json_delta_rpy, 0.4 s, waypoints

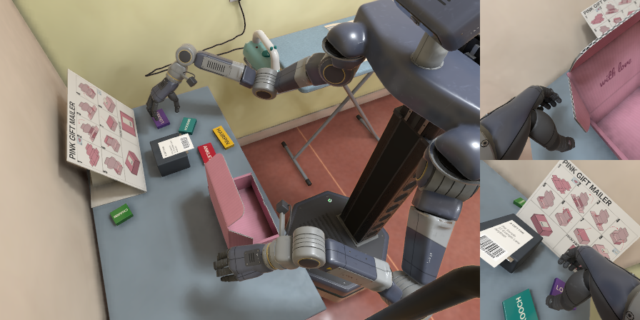R 592 -505 100, 8 5 -100, 99 12 8, 67, tips 15 6 125, 21 88 126, 4 88 125, -12 88 122, -28 90 109. L 560 135 143, 13 -21 -97, -95 26 -18, 75, tips 14 -2 125, 21 -92 125, 4 -92 125, -13 -92 122, -27 -90 109. Base. Camera 629 385 954, -20 -55 -81, -92 38 -3

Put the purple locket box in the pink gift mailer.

{"right": {"position": {"x": 23.9, "y": -64.0, "z": -37.3}, "rotation": {"roll": -2.6, "pitch": 3.8, "yaw": -0.4}, "thumb": {"thumb_x": 0.1, "thumb_y": 0.1, "thumb_z": 0.0}, "index": {"index_x": 0.0, "index_y": 0.2, "index_z": 0.0}, "middle": {"middle_x": 0.0, "middle_y": -0.4, "middle_z": 0.0}, "ring": {"ring_x": 0.0, "ring_y": 0.1, "ring_z": 0.0}, "little": {"little_x": 0.3, "little_y": -0.7, "little_z": 0.0}}, "left": {"position": {"x": 0.1, "y": -0.2, "z": -0.1}, "thumb": {"thumb_x": 0.1, "thumb_y": -0.2, "thumb_z": 0.0}, "index": {"index_x": 0.0, "index_y": 0.3, "index_z": 0.0}, "middle": {"middle_x": 0.0, "middle_y": 0.5, "middle_z": 0.0}, "ring": {"ring_x": 0.0, "ring_y": 0.2, "ring_z": 0.0}, "little": {"little_x": -0.8, "little_y": -2.9, "little_z": -0.9}}, "base": {"forward": -0.2, "left": 0.1, "turn_left": 0.0}}
